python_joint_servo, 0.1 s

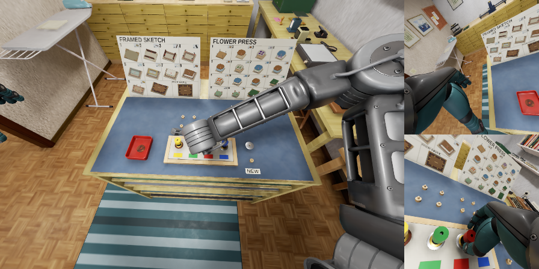R joints 119 33 -122 122 -103 92 -43, 462 -167 943, 0 0 -100, 61 -79 0, 33, tips 15 23 124, 23 71 125, 6 71 125, -10 40 66. L joints 99 53 -61 98 75 -98 40, 560 272 1212, 0 0 -100, -100 0 0, 96, tips 15 12 123, 21 -106 124, 4 -106 125, -13 -107 122. Torso joints 521. Base. Head -24 58. Camera 223 -28 1431, 49 -22 -85, -41 -91 0
right.servo_j([2.078, 0.580, -2.130, 2.136, -1.793, 1.600, -0.747])
right.gripper.move(0.033)
right.move_thumb(0.015, 0.023, 0.124)
right.move_index(0.023, 0.071, 0.125)
right.move_middle(0.006, 0.071, 0.125)
right.move_ring(-0.010, 0.040, 0.066)
left.servo_j([1.732, 0.922, -1.071, 1.717, 1.302, -1.709, 0.705])
left.gripper.move(0.096)
left.move_thumb(0.015, 0.012, 0.123)
left.move_index(0.021, -0.106, 0.124)
left.move_middle(0.004, -0.106, 0.125)
left.move_ring(-0.013, -0.107, 0.122)
torso.move(0.521)
base.move(0.000, 0.000, 0.000)
head.move(-0.421, 1.010)

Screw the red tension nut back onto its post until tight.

right.servo_j([2.124, 0.743, -2.178, 2.276, -2.023, 1.376, -1.148])
right.move_index(0.023, 0.072, 0.125)
right.move_middle(0.006, 0.072, 0.125)
right.move_ring(-0.010, 0.041, 0.065)
